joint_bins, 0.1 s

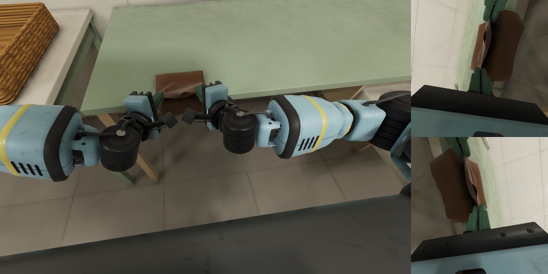R joints 103 33 -93 119 -7 -69 3, 590 -45 831, 92 29 -27, 29 0 96, 2. L joints 125 34 -118 122 -5 -69 25, 583 73 827, 91 -29 -29, -31 -1 -95, 2. Torso joints 293. Base. Head -8 58. Camera 216 -10 1179, 52 -7 -85, -14 -99 0

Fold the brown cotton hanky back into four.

134 128 127 127 136 130 129 0 132 128 129 128 136 132 125 4 129 128 128 128 128 128
